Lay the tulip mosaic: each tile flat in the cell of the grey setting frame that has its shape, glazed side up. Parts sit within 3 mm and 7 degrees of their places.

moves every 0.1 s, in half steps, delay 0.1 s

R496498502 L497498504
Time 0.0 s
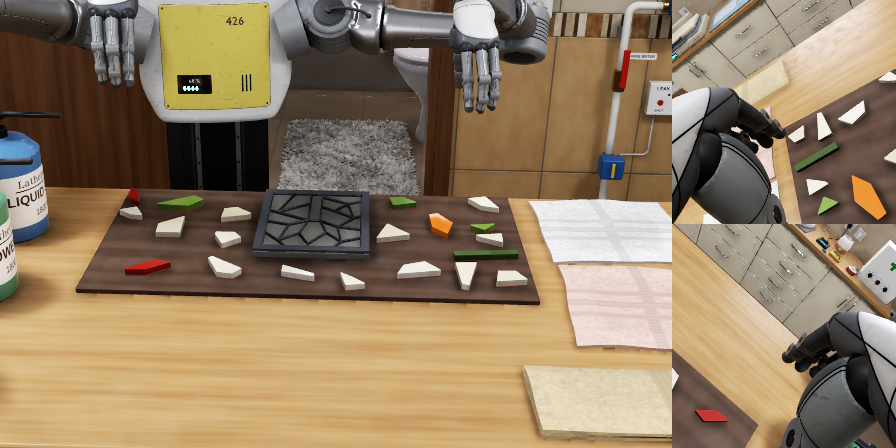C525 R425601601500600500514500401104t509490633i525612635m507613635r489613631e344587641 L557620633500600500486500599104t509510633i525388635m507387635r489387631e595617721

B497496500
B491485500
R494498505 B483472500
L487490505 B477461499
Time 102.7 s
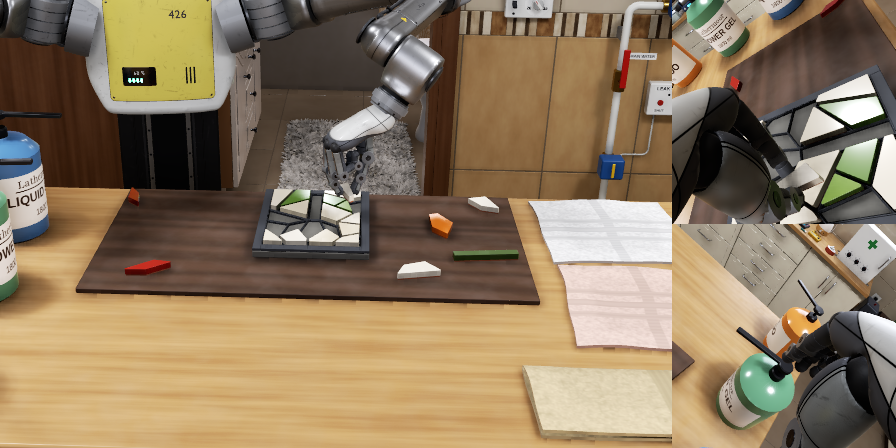C525 R371600607500600500514500401104t509490633i525612635m507613635r489613631e297588665 L510660628501600498597500523002t516462634i518436635m507451568r489453560e555590713

L510524524503514501500
hold
hold
L499498503502500499500
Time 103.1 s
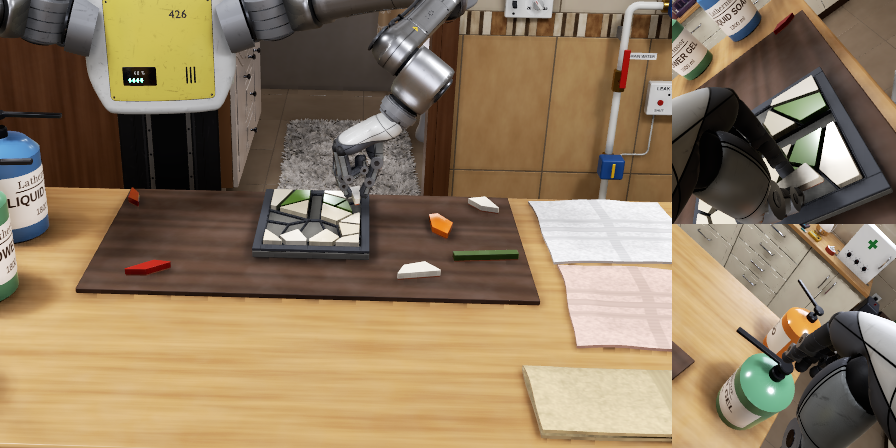C525 R371600607500600500514500401104t509490633i525612635m507613635r489613631e297588665 L513665634500600499600500510002t516462634i518436635m507451568r489453560e557592716

hold
L499500503501500502500
L503506501499500516500
L507512501499500528500
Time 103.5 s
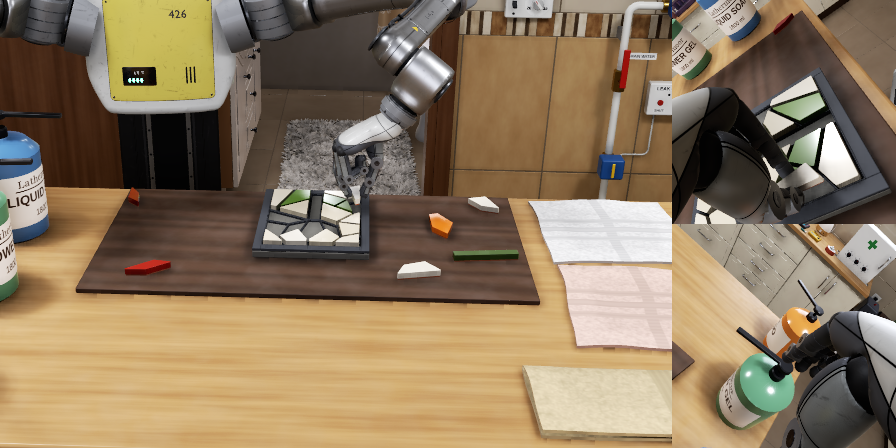C525 R371600607500600500514500401104t509490633i525612635m507613635r489613631e297588665 L513665634499600500600501510002t516462634i518436635m507451568r489453560e556592715

L508514503500500521500
L504510503t501492498i501507498
L498504501t500497499i500502499
Lt500501500i500499500
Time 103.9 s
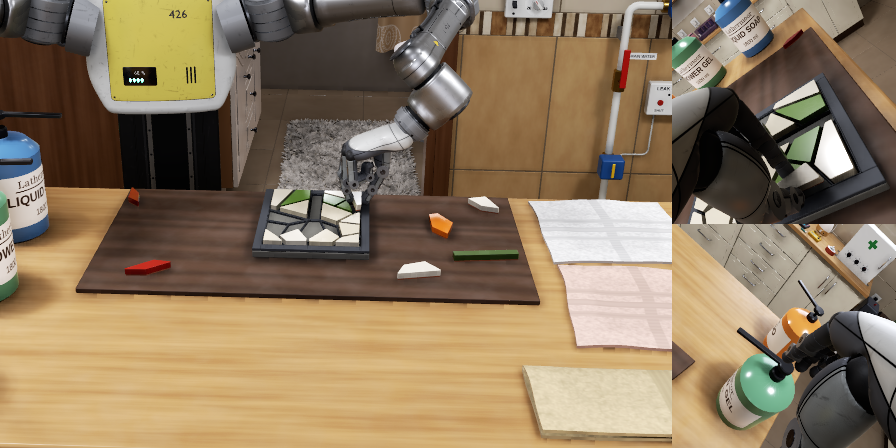C525 R372600607500600500514500401104t509490633i525612635m507613635r489613631e297588665 L514668634486599500599514510002t516462634i518436635m507451568r489453560e558597716

L496500502
Lt500501500
L499496503t500501500i500499500
L499492503t500502500i500498500
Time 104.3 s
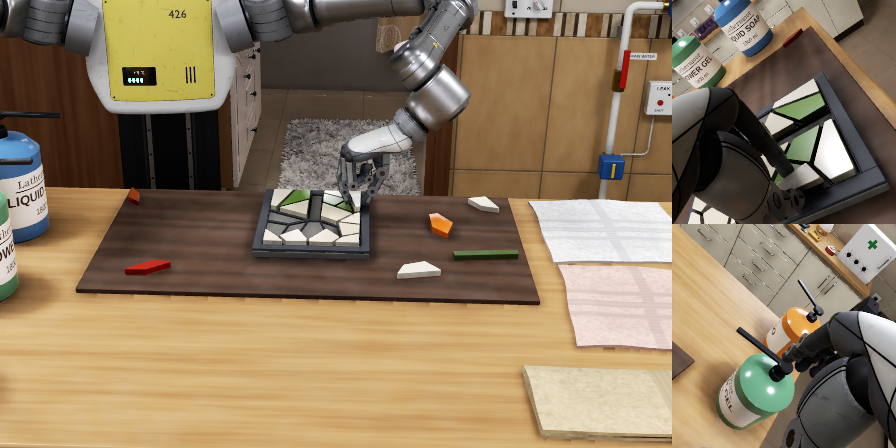C525 R371600607500600500514500401104t509490633i525612635m507613635r489613631e297588665 L514668634486599500599514510005t516464634i518434635m507451568r489453560e558597715

L498486501
L498480501t500502500m500500502r500502503
L499484503t500502500i499499500m500500505r500503507
Lm500501505r500503507
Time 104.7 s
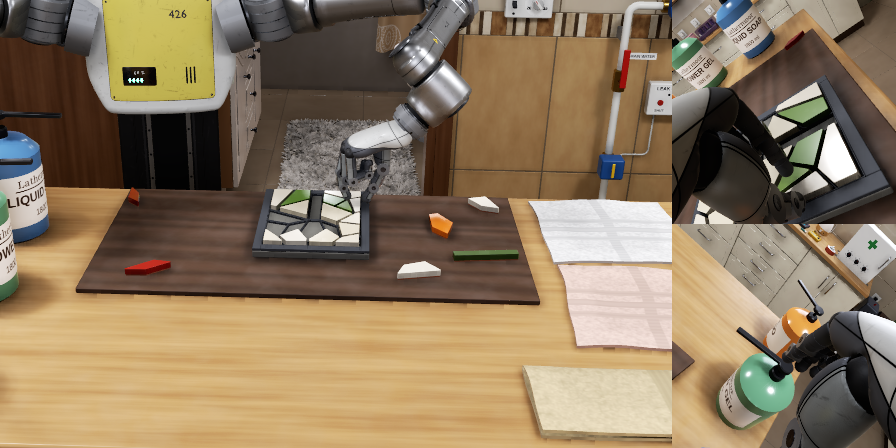C525 R371600607500600500514500401104t509490633i525612635m507613635r489613631e297588665 L514666634486599500599514510008t516466634i518432635m507451568r489454561e558596716

Lm499501508r500501506
Lr500500504
L500496500500498500500m500500505
L511488492499488498500
